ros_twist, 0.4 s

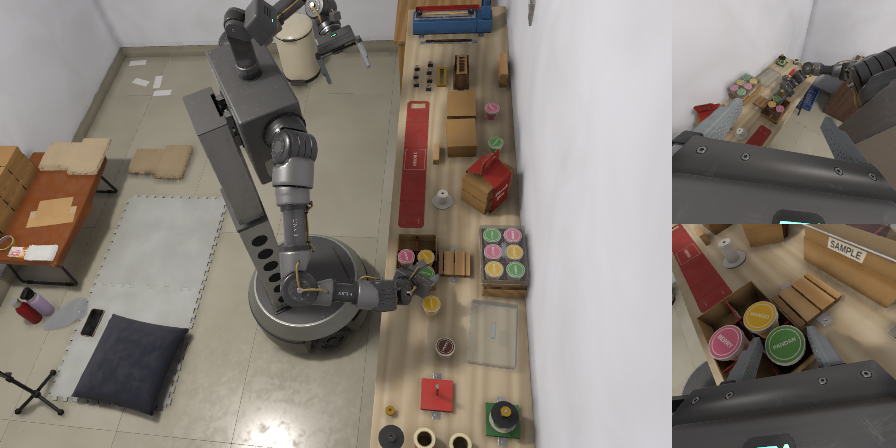R 325 -538 877, 68 40 -62, 51 -86 0, 63. L 311 -98 1378, -3 -87 -50, -99 10 -11, 110. Camera -107 -1326 2461, 13 57 -81, 91 -39 -13

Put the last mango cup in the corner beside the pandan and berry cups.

right_twist: {linear: {x: -0.060, y: -0.012, z: 0.060}, angular: {x: 0.00, y: 0.00, z: -0.23}}
right_gripper: {position: 0.067}
left_twist: {linear: {x: 0.000, y: 0.000, z: 0.000}, angular: {x: 0.00, y: 0.00, z: 0.00}}
left_gripper: {position: 0.110}
